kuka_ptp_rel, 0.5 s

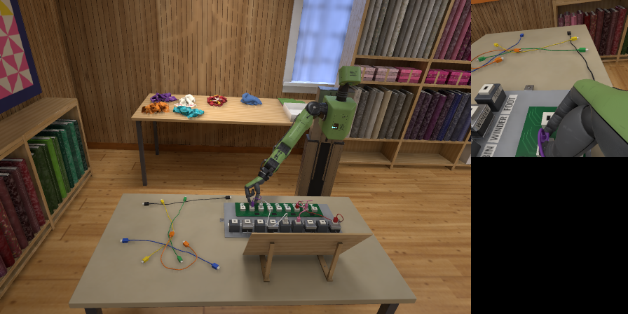R joints 36 31 65 -67 95, 666 -510 898, 62 9 -78, -2 -99 -13, 3, tips 13 32 125, 16 55 126, 7 45 63, -10 44 55. Torso joints 682. Base. Camera 1865 -544 1801, -88 -5 -47, -9 99 6

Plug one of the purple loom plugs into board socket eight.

PTP_REL {A1 -0.09, A2 -0.03, A3 -0.12, A4 0.22, A5 -0.14}
GRIP(0.0)
